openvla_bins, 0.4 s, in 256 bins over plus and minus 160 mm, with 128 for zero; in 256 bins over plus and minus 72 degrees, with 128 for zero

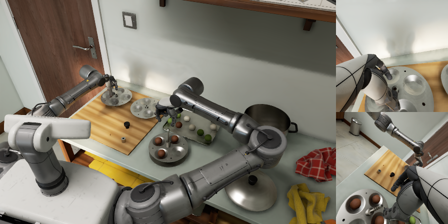R -10 42 1135, 2 75 66, -86 -32 39, 30, tips 13 19 134, 16 83 135, 6 47 80, -11 44 71. L -314 -120 1539, 34 75 57, -14 64 -76, 18, tips 16 -27 122, 18 -75 123, 7 -47 80, -11 -44 71. Base. Camera 1768, -1 -77 -64

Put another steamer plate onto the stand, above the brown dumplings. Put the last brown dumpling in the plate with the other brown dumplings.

144 109 162 123 147 148 73 128 128 128 128 128 128 128 128 128 128 128 128 128 128 128 128 128 128 45 128 128 128 128 128 128 128 128 128 128 128 128 128 128 128
